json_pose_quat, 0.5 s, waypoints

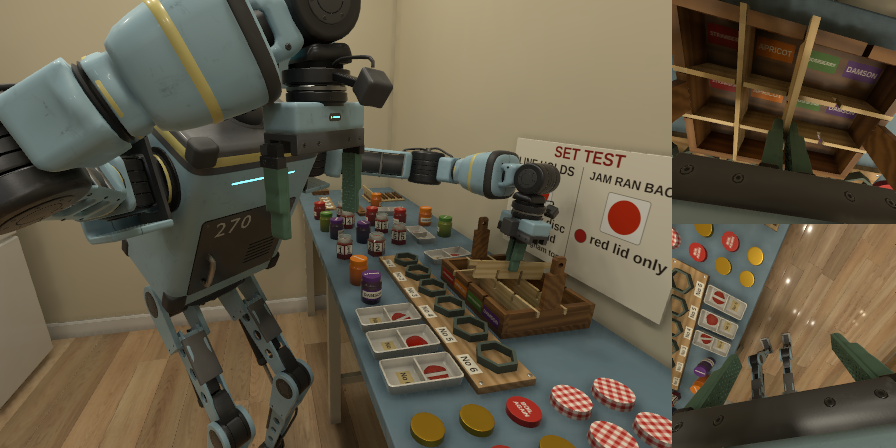R 489 -192 342, 0 0 -100, 0 -100 0, 110. L 599 368 97, -8 -9 -99, 75 -66 0, 5. Base. Camera 745 -485 460, -59 74 -32, 78 62 -1
{"right": {"position": [0.489, -0.192, 0.342], "rotation": [0.001, -1.000, 0.000, -0.001], "gripper": 0.110}, "left": {"position": [0.599, 0.368, 0.097], "rotation": [0.024, 0.909, 0.411, -0.057], "gripper": 0.005}, "base": [0.000, 0.000, 0.000]}

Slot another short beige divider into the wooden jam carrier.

{"left": {"position": [0.603, 0.374, 0.087], "rotation": [0.021, 0.910, 0.412, -0.054], "gripper": 0.000}}
